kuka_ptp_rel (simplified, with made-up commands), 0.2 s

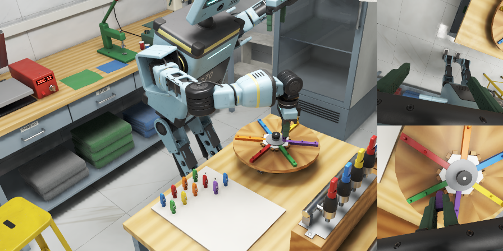R joints 117 31 -94 86 -83 91 15, 543 -164 168, -1 -1 -100, -63 77 1, 12. L joints 144 58 -71 124 135 -115 80, 277 256 399, 0 0 -100, 0 -100 0, 110. Torso joints 459. Base. Camera 1044 -1263 1023, -55 62 -56, 78 61 -8

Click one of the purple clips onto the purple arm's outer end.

R: PTP_REL {A1 -0.27, A2 -10.74, A3 0.32, A4 -15.52, A5 0.60, A6 1.00, A7 5.08}
R: GRIP(0.0)
L: PTP_REL {A1 -0.04, A2 0.01, A3 -0.02, A4 -0.03, A5 -0.05, A6 -0.01, A7 -0.05}
